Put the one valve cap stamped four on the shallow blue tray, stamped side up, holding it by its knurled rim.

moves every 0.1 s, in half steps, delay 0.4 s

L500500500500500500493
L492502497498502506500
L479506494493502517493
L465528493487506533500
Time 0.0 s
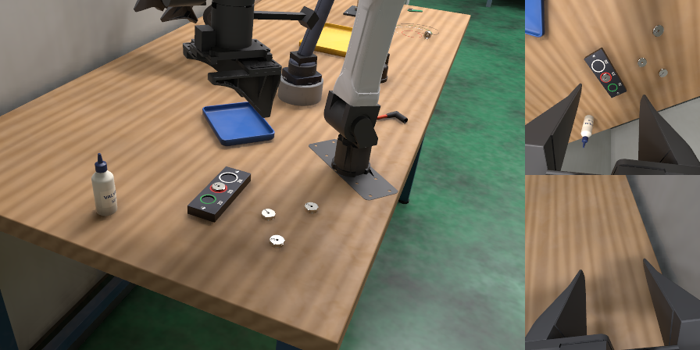C533 R439597549464568436410494544075 L504587426501600501543501410075

L460554495482508552493
L462576497477512562500
L472588496473512564494
L484584497474512558500
L490568503480510548493
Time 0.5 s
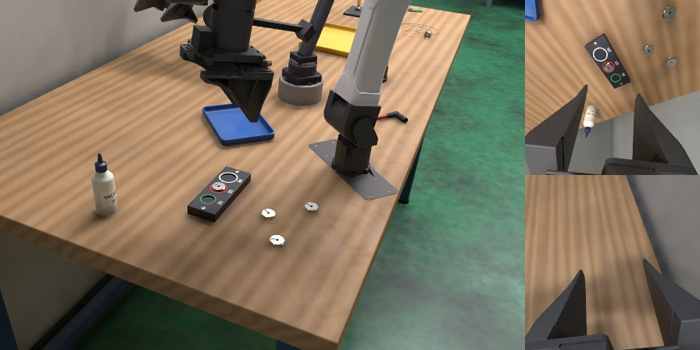C533 R440597549464568436410494544075 L498593424481598494541502409054

L494552504487508533500
L498536500493504517500
L500522500496502506500
hold
L502506502
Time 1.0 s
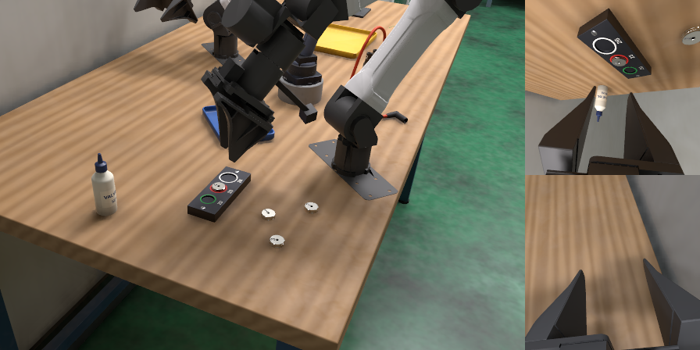C533 R439597549464568436410494544075 L493611423440578479533500406041

hold
hold
L494512494
L483530485502500500495
L481542483
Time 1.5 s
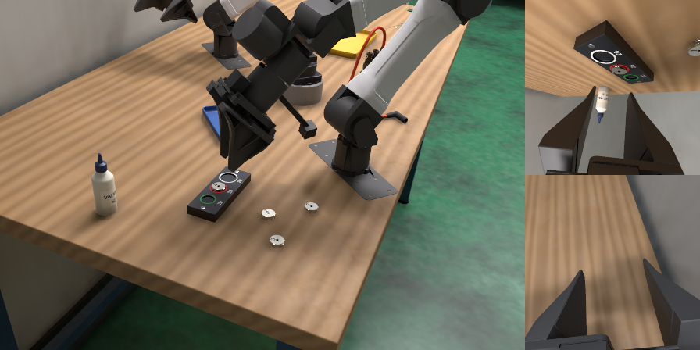C533 R439597549464568436410494544075 L493614423438576479532500405041

L485544485504502500500
L491538491504502500500
L496530494
L500520498
hold
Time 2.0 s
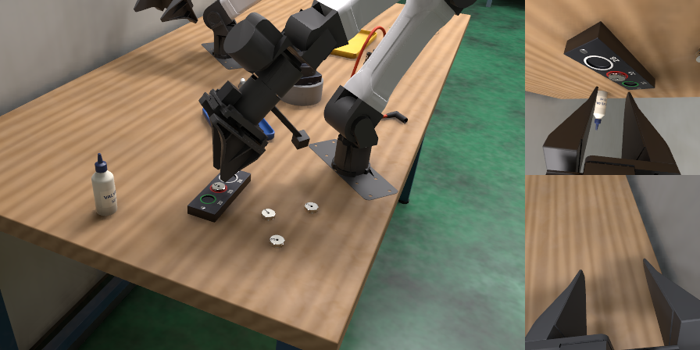C533 R439597549464568436410494544075 L490619421438576480533501405036

hold
L502508502500502498464
hold
hold
hold
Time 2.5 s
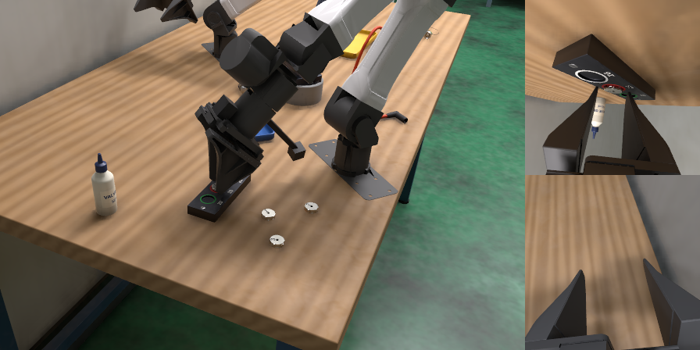C533 R439597549464568436410494544075 L489622420438576480533502406036

hold
L502500500
L500486500
L500466500
L498448500
L494442506
L493448513
L495462512
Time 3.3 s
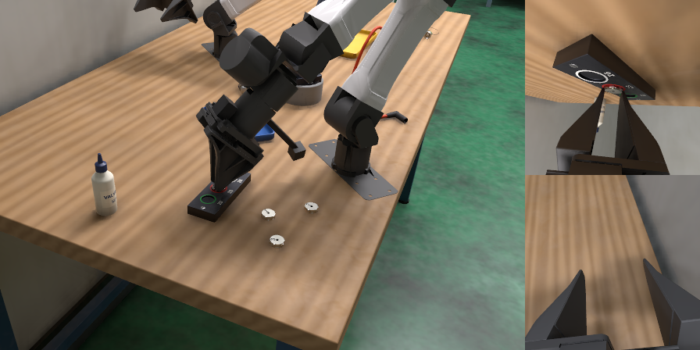C533 R439597549464568436410494544075 L489621420439577481532502405021

L496478506
hold
hold
L498488502
L495482514498502502500
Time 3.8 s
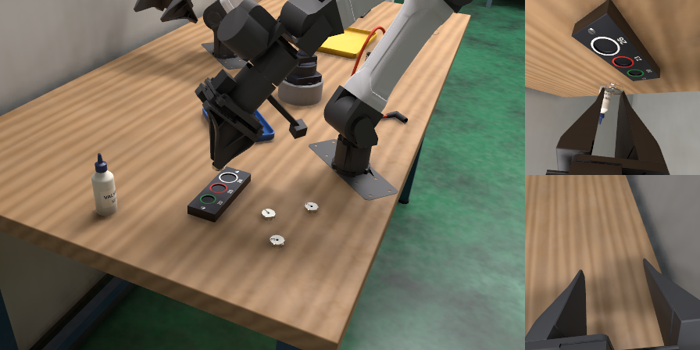C533 R439597549464568436410494544075 L489612422439577482531502405021

L493476535498510502500
L492468573500518500500
L492466607500524500500
L497472623500528500500
L504484624500530500500
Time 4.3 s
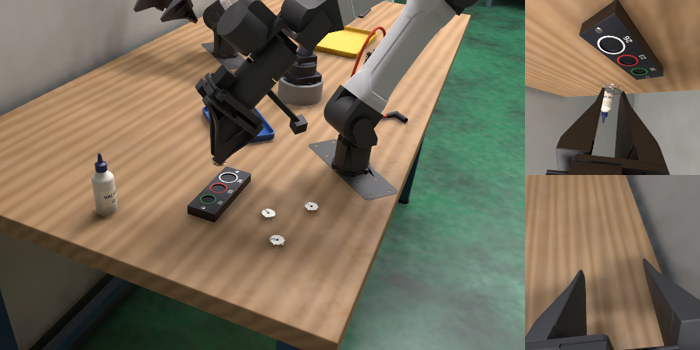C533 R439597549464568436410494544075 L488611426439577484528502404021

L510494624500530500500
L512502623500528502500
L515520623498528502500
L515538617498528502500
L519560597500524502500
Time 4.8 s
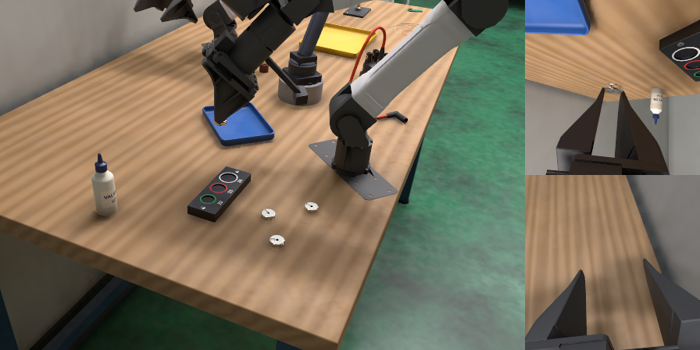C533 R439597549464568436411494544075 L488607455437578501502503400021

L523574568500518502500
L521568539498512500500
L513550517
L506534506
L504526498
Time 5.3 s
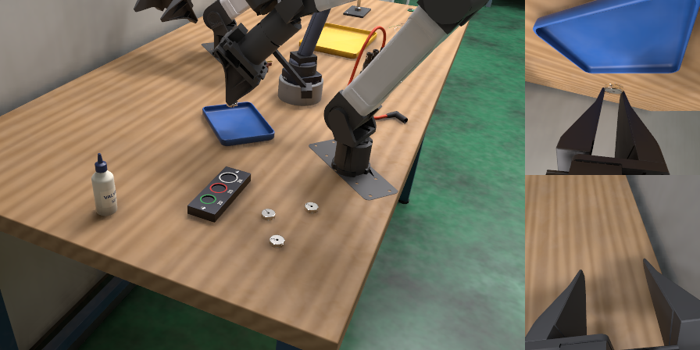C533 R439597549464568436411494544075 L493617481437576515479503402021

L504518496
hold
hold
hold
L500506500500500500519
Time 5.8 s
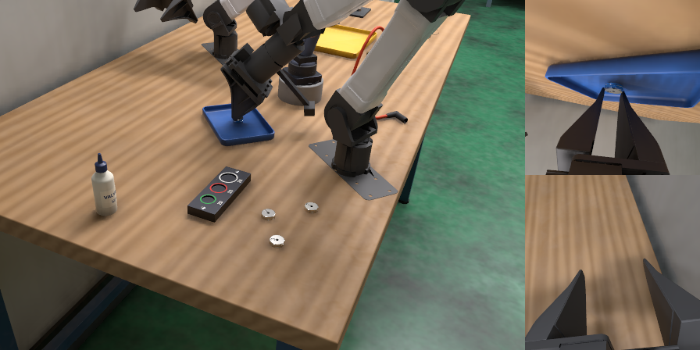C533 R439597549464568436410494544075 L494624483438577517477502403021

hold
L502506500
hold
L502496498
L502474498
L502446500500500500520
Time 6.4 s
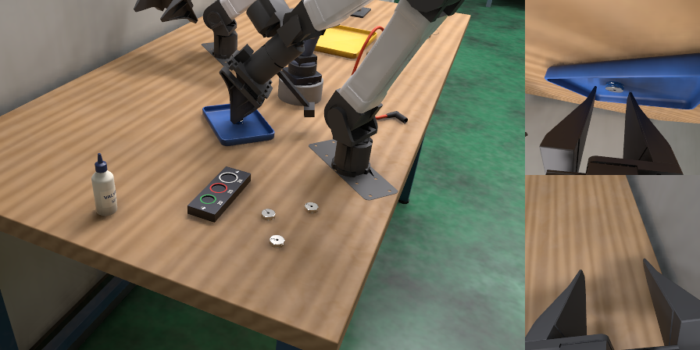C533 R439597549464568436410494544075 L494624483438576517477502403040

L496414506
L494402506502500504524
L495404508
L498420504
L500438500
L502460498
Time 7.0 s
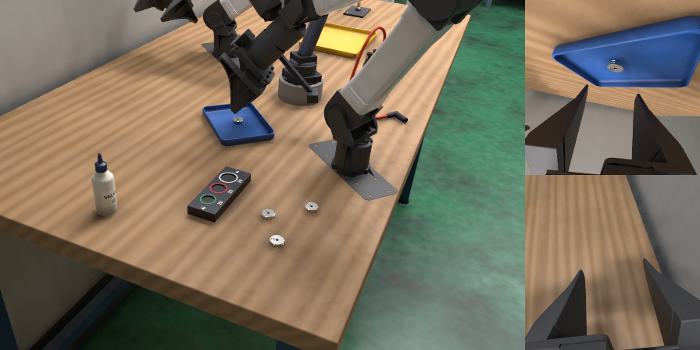C533 R439597549464568436410494544075 L495612482438577516477502403075

L502476500502498502500
hold
hold
hold
hold
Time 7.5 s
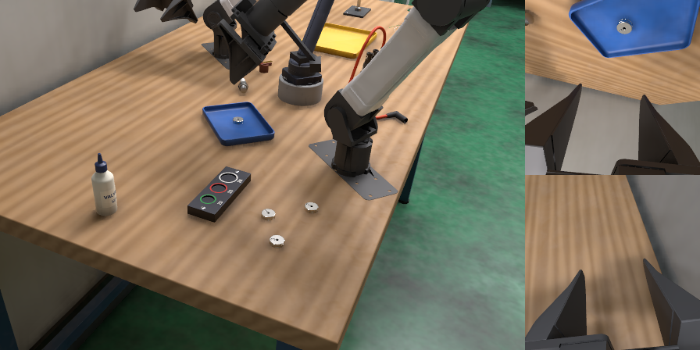C533 R439597549464568436411494544075 L495601483439577516476502403075

hold
hold
hold
hold
hold
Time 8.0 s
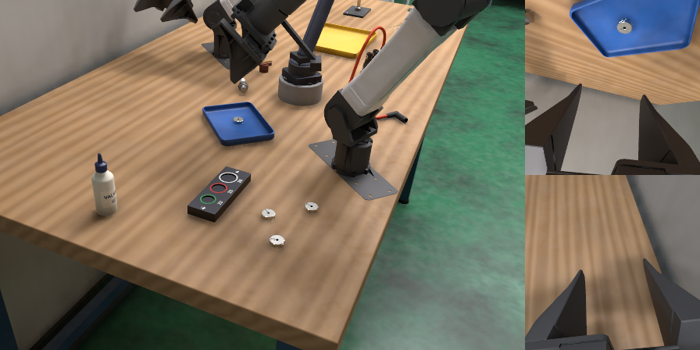C533 R439597549464568436410494544075 L495600483439577516477502403075

hold
hold
hold
hold
hold
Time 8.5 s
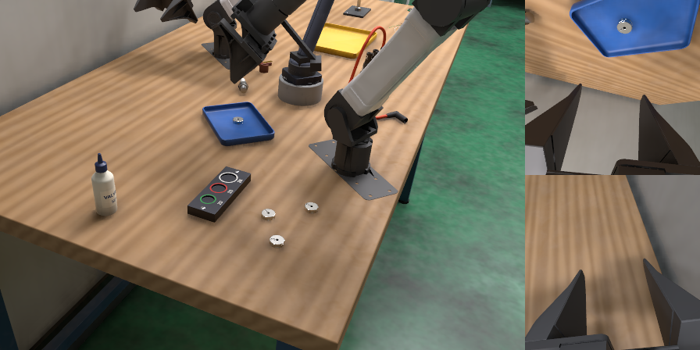C533 R439597549464568436410494544075 L495600483439577516477502403075

done
